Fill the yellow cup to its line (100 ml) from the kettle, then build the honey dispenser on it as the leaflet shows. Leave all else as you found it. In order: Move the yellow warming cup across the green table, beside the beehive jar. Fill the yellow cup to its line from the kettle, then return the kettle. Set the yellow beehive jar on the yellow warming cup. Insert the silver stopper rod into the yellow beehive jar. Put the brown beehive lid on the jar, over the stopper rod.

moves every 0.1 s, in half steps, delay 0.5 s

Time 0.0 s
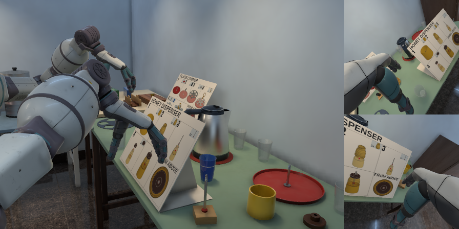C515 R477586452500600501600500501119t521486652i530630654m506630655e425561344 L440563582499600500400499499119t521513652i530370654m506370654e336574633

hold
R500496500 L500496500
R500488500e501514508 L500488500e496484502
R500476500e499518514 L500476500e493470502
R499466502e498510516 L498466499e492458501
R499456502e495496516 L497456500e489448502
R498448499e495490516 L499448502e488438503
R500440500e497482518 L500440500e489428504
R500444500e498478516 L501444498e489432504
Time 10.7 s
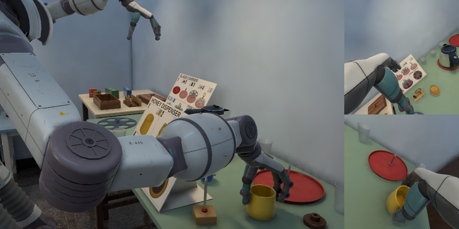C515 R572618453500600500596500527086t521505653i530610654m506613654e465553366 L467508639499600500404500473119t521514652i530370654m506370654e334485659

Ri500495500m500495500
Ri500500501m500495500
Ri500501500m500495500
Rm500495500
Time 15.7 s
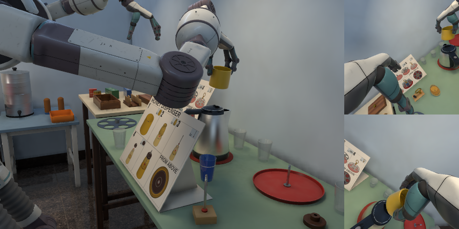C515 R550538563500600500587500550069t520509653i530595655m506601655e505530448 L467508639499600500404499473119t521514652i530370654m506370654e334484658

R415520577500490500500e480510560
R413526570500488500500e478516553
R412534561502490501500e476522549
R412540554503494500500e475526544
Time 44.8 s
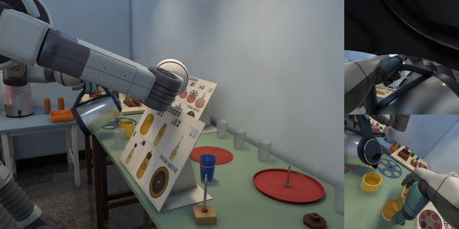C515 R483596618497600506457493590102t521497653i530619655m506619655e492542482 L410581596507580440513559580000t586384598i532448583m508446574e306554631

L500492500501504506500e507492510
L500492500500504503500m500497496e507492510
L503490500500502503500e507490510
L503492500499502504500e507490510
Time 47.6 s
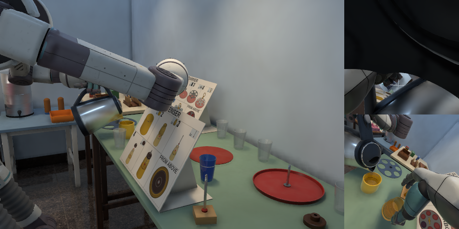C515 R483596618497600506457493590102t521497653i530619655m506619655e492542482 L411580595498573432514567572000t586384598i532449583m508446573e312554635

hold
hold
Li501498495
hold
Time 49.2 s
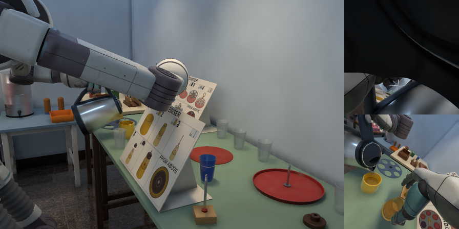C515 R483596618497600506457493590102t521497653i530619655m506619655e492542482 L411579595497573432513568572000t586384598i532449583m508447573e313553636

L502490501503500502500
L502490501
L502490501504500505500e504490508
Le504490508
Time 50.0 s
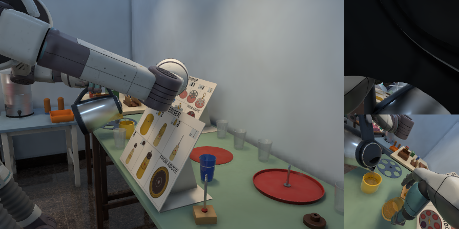C515 R483596618497600506457493590102t521497653i530619655m506619655e492542482 L412578595495572431512569571000t586384598i532449583m508447573e314553636

Le501492506
Le501492506
Le501492506
L500492500e501490506
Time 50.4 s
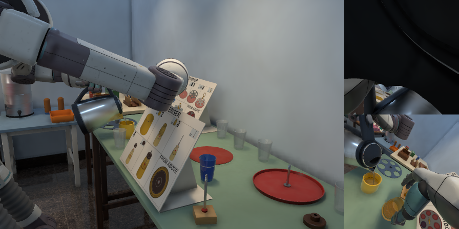C515 R483596618497600506457493590102t521497653i530619655m506619655e492542482 L412578595494572431511569571000t586384598i532449583m508447573e314552637

Le501490506
Le501490506
Le499492504
Le501492506
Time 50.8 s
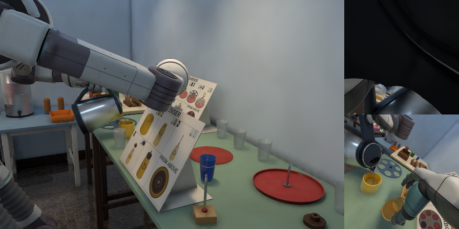C515 R483596618496600506457493590102t521497653i530619655m506619655e492543482 L412578595494572431511569571000t586384598i532449583m508447573e314553637

Le501492506
Le501492506
Le502492504
Le502492504
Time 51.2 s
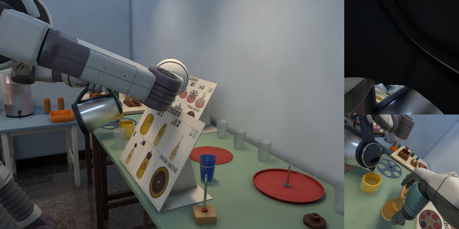C515 R483596618497600506457493590102t521497653i530619655m506619655e492542482 L412578595494572431511569571000t586384598i532449583m508447573e314552637

Le501492506
Le501492506
Le501492506
Le501490506
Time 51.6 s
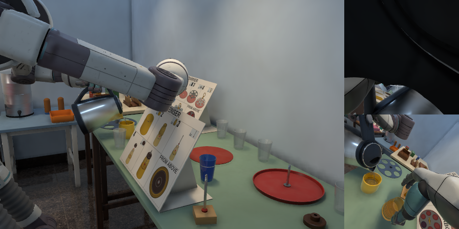C515 R483596618497600506457493590102t521497653i530619655m506619655e492543482 L412578595495572431511569571000t586384598i532449583m508447573e314553637

Le501492506
Le501492506
Le501492506
Le501490506
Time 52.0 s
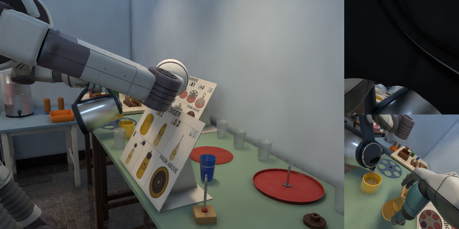C515 R483597618496600506457493590102t521497653i530619655m506619655e492543482 L412578595494572431511569571000t586384598i532449583m508447573e314553637

Le501490506
Le501490506
Le501492506
Le501492506
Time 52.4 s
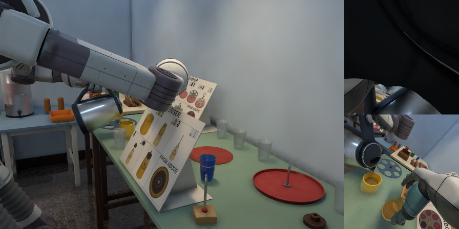C515 R483596618496600506457493590102t521497653i530619655m506619655e492543482 L412578595495572431511569571000t586384598i532449583m508447573e314553637

Le501492506
Le502492504
Le500494503
Le501492506
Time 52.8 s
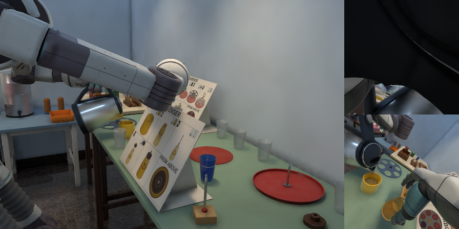C515 R483596618497600506457493590102t521497653i530619655m506619655e492542482 L412578595494572431511569571000t586384598i532449583m508447573e314552637

Le501492506
Le501490506
Le501490506
Le501492506
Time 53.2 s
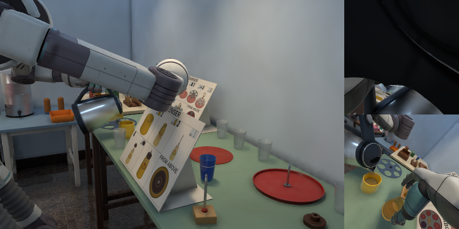C515 R483596618497600506457493590102t521497653i530619655m506619655e492542482 L412578595494572431511569571000t586384598i532449583m508447573e314553637

Le501492506
Le501492506
Le501492506
Le501492506
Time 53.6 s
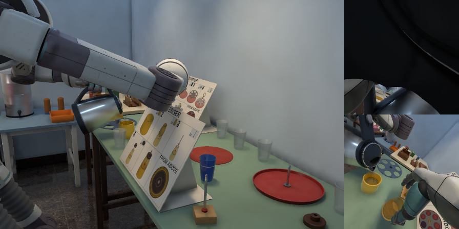C515 R483596618497600506457493590102t521497653i530619655m506619655e492542482 L412578595495572431511569571000t586384598i532449583m508447573e314553637

Le501490506
Le501490506
Le501490506
Le501492506
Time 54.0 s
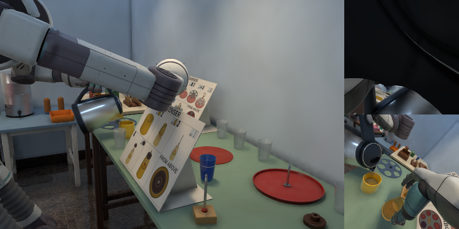C515 R483596618497600506457493590102t521497653i530619655m506619655e492542482 L412578595495572431511569571000t586384598i532449583m508447573e314553637

Le502492504
Le500494503
Le501492506
Le501492506
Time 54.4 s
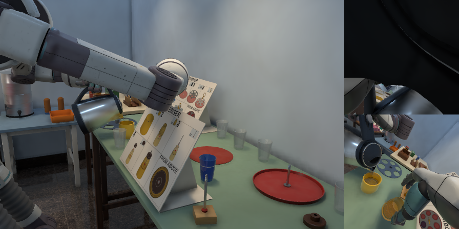C515 R483596618497600506457493590102t521497653i530619655m506619655e492542482 L412578595495572431511569571000t586384598i532449583m508447573e314552637

Le501492506
Le501492506
Le501492506
Le501490506
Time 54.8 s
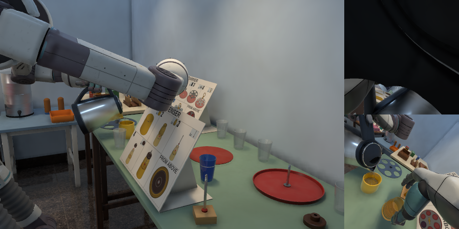C515 R483596618497600506457493590102t521497653i530619655m506619655e492542482 L412578595495572431511569571000t586384598i532449583m508447573e314552637

Le501490506
Le501492506
Le501492506
Le501492506
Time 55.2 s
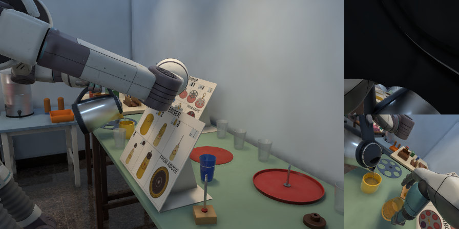C515 R483596618496600506457493590102t521497653i530619655m506619655e492543482 L412578595494572431511569571000t586384598i532449583m508447573e314553637

Le501490506
Le501492506
Le501490506
Le500494503
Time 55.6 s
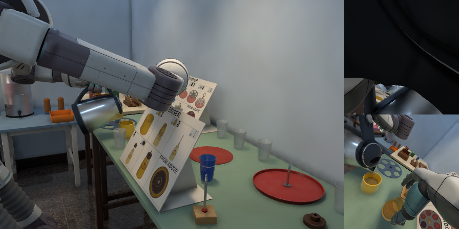C515 R483596618496600506457493590102t521497653i530619655m506619655e492543482 L412578595494572431511569571000t586384598i532449583m508447573e314553637

Le500494503
Le501492506
Le501492506
Le501490506
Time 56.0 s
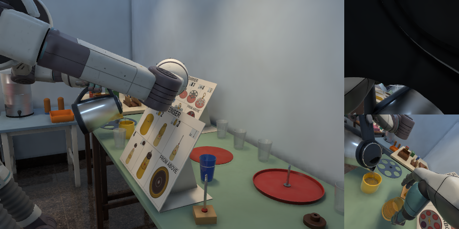C515 R483596618497600506457493590102t521497653i530619655m506619655e492542482 L412578595495572431511569571000t586384598i532449583m508447573e314552637

Le501492506
Le501492506
Le501492506
Le501490506
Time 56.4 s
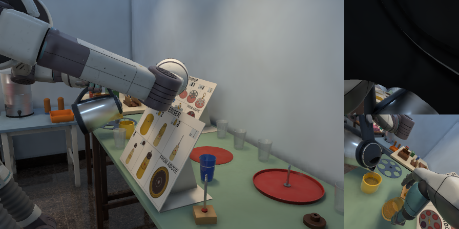C515 R483596618496600506457493590102t521497653i530619655m506619655e492542482 L412578595494572431511569571000t586384598i532449583m508447573e314553637

Le501492506
Le501492506
Le501492506
Le501490506
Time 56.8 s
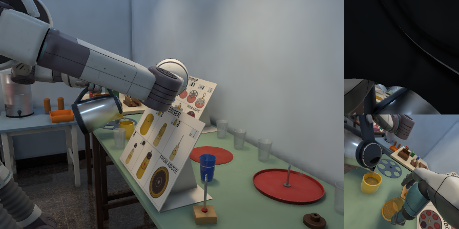C515 R483597618496600506457493590102t521497653i530619655m506619655e492543482 L412578595494572431511569571000t586384598i532449583m508447573e314553637

Le501490506
Le501490506
Le500494503
Le500494503
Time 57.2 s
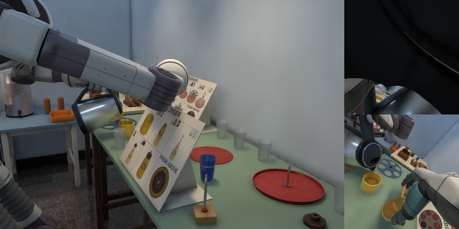C515 R483596618496600506457493590102t521497653i530619655m506619655e492543482 L412578595494572431511569571000t586384598i532449583m508447573e314553637

Le501492506
Le501492506
L493496500505500496500e491496498
L487500498508500489500e481502488
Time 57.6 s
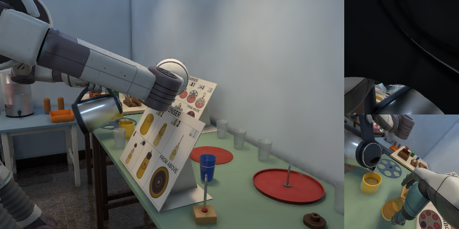C515 R483596618497600506457493590102t521497653i530619655m506619655e492542482 L412578595495572431511569571000t586384598i532449583m508447573e314552637

L481498496509500484500e473506482
L479486494509502482500e469504482
L481480496510502483500e470502483
L485480496511502486500e474502485
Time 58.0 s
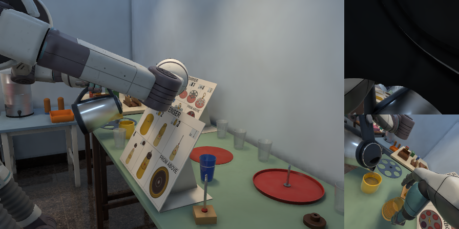C515 R483597618496600506457493590102t521497653i530619655m506619655e492543482 L412578595494572431511569571000t586384598i532449583m508447573e314553637

L488484499508500489500e481502488
L493488500506500492500e488500493
Le494496498
hold
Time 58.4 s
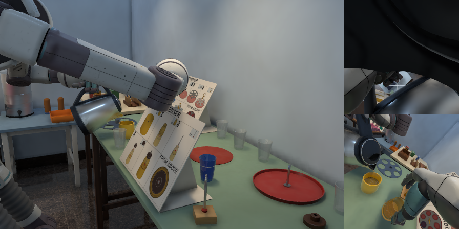C515 R483596618496600506457493590102t521497653i530619655m506619655e492543482 L409578594503574433519565573000t586384598i532449583m508447573e309555633

hold
hold
hold
hold
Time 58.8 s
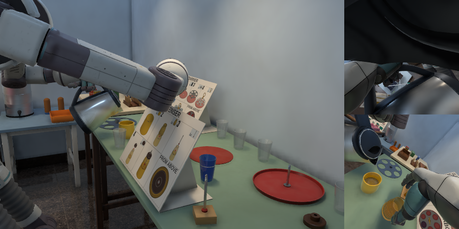C515 R483596618496600506457493590102t521497653i530619655m506619655e492543482 L407576594510576436525561575000t586384598i532449583m508447573e305557629

hold
hold
hold
L500492500506500499500
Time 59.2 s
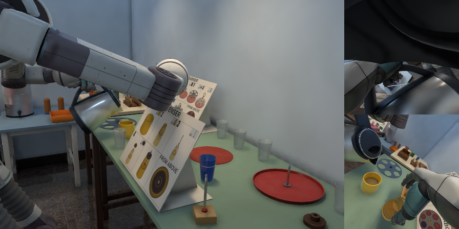C515 R483596618496600506457493590102t521497653i530619655m506619655e492542482 L407576594510576435525561575000t586384598i532449583m508447573e305557629

hold
R500498497
R494486491500506500500
R487472478500514500500
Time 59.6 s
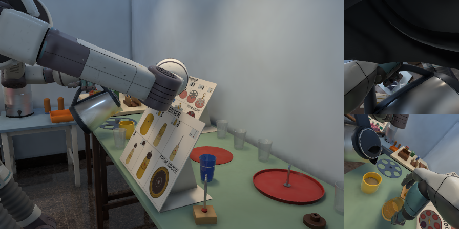C515 R483596618497600506457493590102t521497653i530619655m506619655e492542482 L407576594510576435525561575000t586384598i532449583m508447573e305556629

R477452460500522500500
R468436446498528499500 L498494499
R459428435498534499500
R453432425497536500500 L497492500
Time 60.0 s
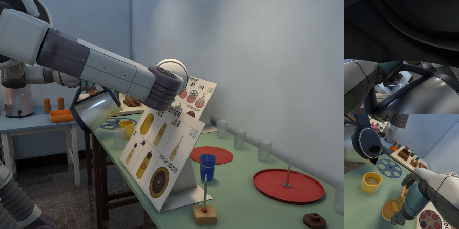C515 R483596618497600506457493590102t521497653i530619655m506619655e492542482 L407576594511576436526560576000t586384598i532449583m508447573e305557629

R453448425496538502500 L490488500505502496500e490498497
R457460431496540502500 L481484496508502489500e479504484
R457474433497540500500 L475478494510502480500e469506474
R459480432497540500500 L475468496511502476500e466494479
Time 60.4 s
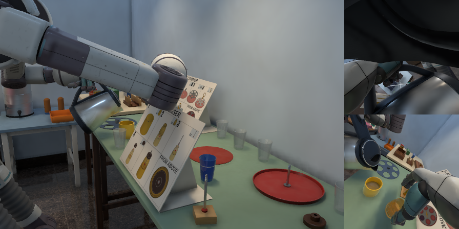C515 R479587612498600506470494595102t521497653i530619655m506619655e497539473 L407576594511576436525560575000t586384598i532449583m508447573e305557629

R455490429497540500500 L492460504510504473500e482492494
R457498428496540502500 L518454513512504471500e508498509
R460504430494540501500 L548448526509506474500i500498495e539494534
R463512430494538501500 L570444537507506480500e560480557
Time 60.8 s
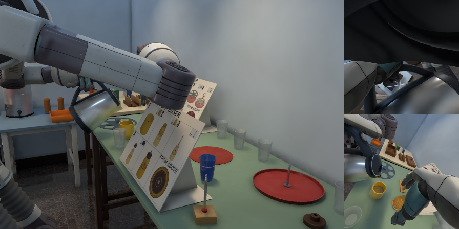C515 R470576597499600505497495600102t521497653i530619655m506619655e501536460 L405575593513576436528559576000t586384598i532449583m508447573e303558627

R456522422496534499500 L580448540505506486500e571468568
R450532413496530499500 L585452536507504488500e575464566
R451538411496526499500 L587456527507504488500e576460562
R455540419496522499500 L589460521507502488500e577458557
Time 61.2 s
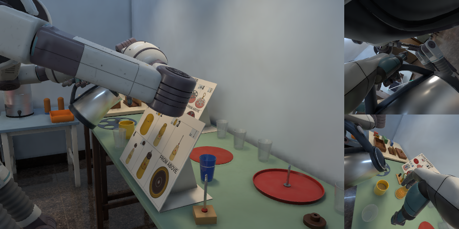C515 R460573582499600504525496597102t521497653i530619655m506619655e501539452 L404569594527575439540549578000t586383598i532449582m508447573e299558624

R465536439494518501500 L592468514507502488500e576458552
R477530458494512501500 L591474508505502486500e575466543
R488516476497506500500 L589476501506504482500e574480531
L585480496507506478500e574500518
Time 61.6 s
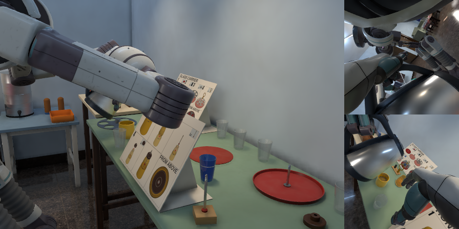C515 R451577567500600503549498587102t521497653i530619655m506619655e499546446 L420560601533572439548543577000t586383598i532449582m508447573e314553636

L586482489509506474500e580518507
R498502499 L589488484508506473500e579520504
L592490481508506473500e583522499
L594492478508506473500e589530491
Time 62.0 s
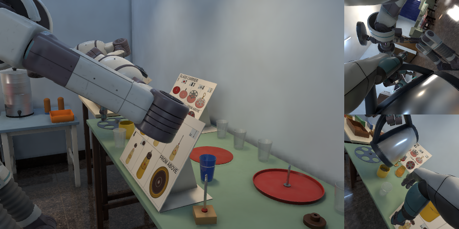C515 R444584554500600501560499580102t521497653i530619655m506619655e495553441 L439554604536570439553539576000t586383597i532449582m508447573e331545647

L593496472508506473500m499496495e592538484
L595500466508506473500e591538478
L593502462509508472500e588536473
L591504458509508472500e586534469
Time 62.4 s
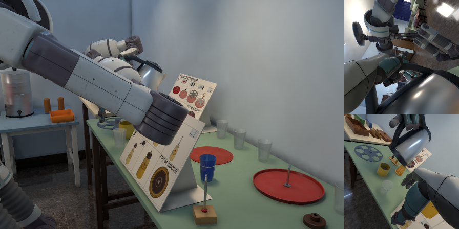C515 R443585552500600501560500580102t521497653i530619655m506619655e495553440 L457552602543566438562529573000t586383597i532449582m508448573e348548649

L586510455509506472500e578532466
L584516451509506474500e571530465
L581520445508506476500e566526465
L575526439507504480500e560526463
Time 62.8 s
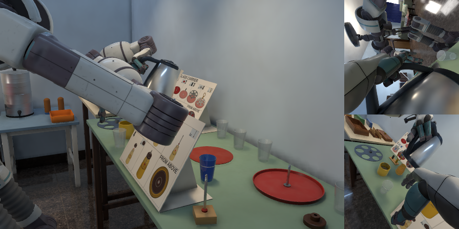C515 R443585552500600500560500580102t521497653i530619655m506619655e495554440 L477552597549559436569518570000t586383597i532448582m508448574e368555646

L569530434508502483500e553526462
L560536430508502486500e544526461
L554542428508502486500e537528460
L548544426506502485500e531530461
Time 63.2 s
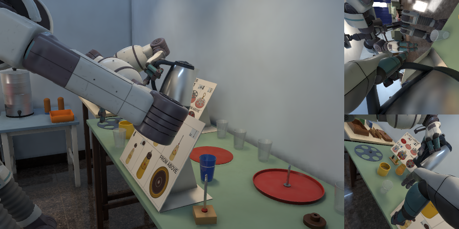C515 R444585552500600500560500580102t521497653i530619655m506619655e495553440 L496555588555552434575504566000t586383597i532448582m508448574e386562639

L545548426506502485500e529538452
L540552430506502485500
L535552436506502485500
L528550449505502486500
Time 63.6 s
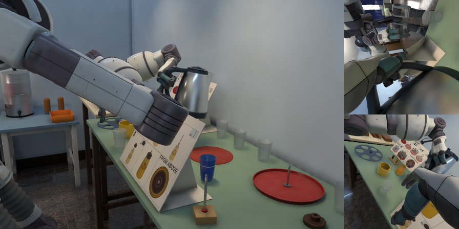C515 R443585552500600500560500580102t521497653i530619655m506619655e495554440 L510562575557548433577497563000t586383597i532448582m508449574e399568630

L521550458506500489500
L516552469
L508554479
L500548490
